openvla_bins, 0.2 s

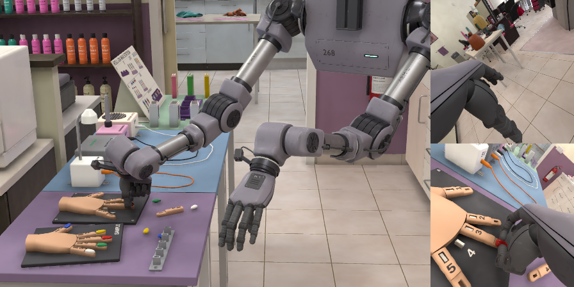R -241 178 1860, -4 96 29, 21 -28 94, 0, tips 14 33 108, 21 52 106, 5 45 64, -12 42 57, -28 40 52. L 51 194 1379, -9 97 21, 48 -14 87, 96, tips 15 12 123, 26 -105 124, 5 -106 125, -16 -106 122, -40 -102 103. Base. Camera 739, -2 -95 -30

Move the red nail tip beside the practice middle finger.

128 128 128 123 130 128 0 128 127 129 128 129 129 128 128 129 128 128 129 128 128 129 128 128 128 128 128 128 255 128 128 128 128 128 128 128 128 128 128 128 128 128 128 128 128 128 128
